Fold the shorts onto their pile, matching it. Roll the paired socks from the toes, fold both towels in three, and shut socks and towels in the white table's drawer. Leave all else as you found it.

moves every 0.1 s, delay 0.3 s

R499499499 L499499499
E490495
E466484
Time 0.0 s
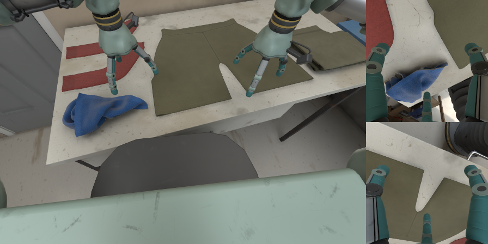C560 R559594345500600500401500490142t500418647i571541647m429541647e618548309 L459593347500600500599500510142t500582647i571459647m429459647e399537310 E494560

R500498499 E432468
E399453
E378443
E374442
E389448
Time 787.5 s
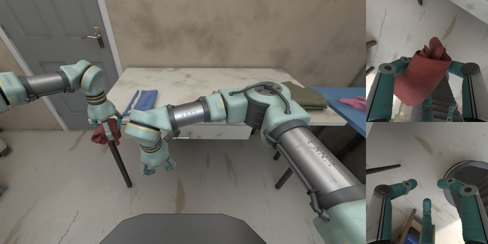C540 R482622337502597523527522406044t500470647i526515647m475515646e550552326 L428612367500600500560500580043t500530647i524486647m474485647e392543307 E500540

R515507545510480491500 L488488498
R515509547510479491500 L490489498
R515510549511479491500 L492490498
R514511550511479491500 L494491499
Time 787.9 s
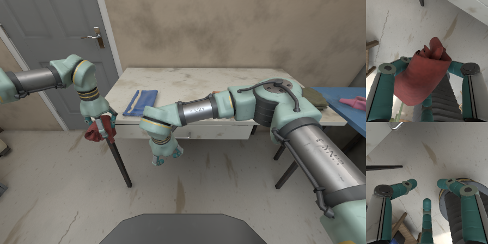C540 R487624351502595532548527416044t500470647i526515647m475515646e554551326 L423608367500600500560500580043t500530647i524486647m474485647e390541305 E500540

R513511549510479491500 L495492499
R512511547510480491500
R511510544509481492500
R510510540509483493500
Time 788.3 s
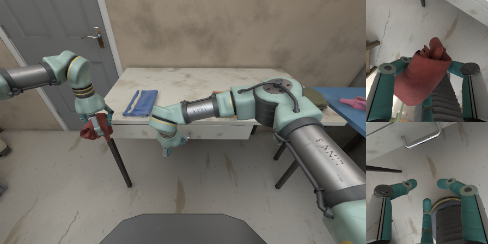C540 R491628366503590542568529433044t500470647i526515647m474515646e555552326 L421606367500600500560500580043t500530647i524486647m474485647e389540304 E500540

R509508536508485494500
R508507529506488495500
R506505523505491496500
R504503514
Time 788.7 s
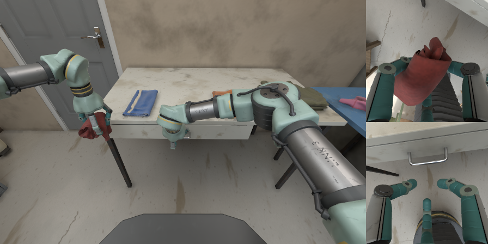C540 R494631380502586551582528450044t500470647i526515647m475515646e555555326 L420605367500600500560500580043t500530647i524486647m474485647e389540303 E500540

R502501507502497499500
hold
hold
hold
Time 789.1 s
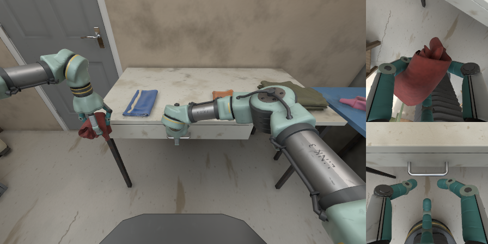C540 R496633386501584554586527457044t500470647i526515647m475515646e555557326 L420605366500600500560500580043t500530647i524486647m474485647e389540303 E500540

R502507503
R503515508
R503524513
R504528516
R503527516
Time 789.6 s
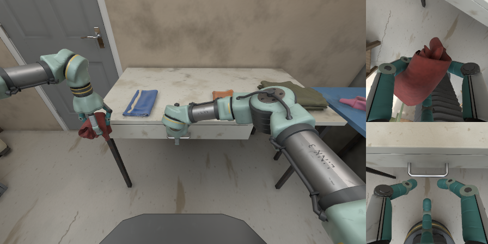C540 R496634387500584554586527458044t500470647i526515647m475515646e555558326 L420605367500600500560500580043t500530647i524486647m474485647e389540303 E500540

R503525515
R501522513
R501520513
R501519512
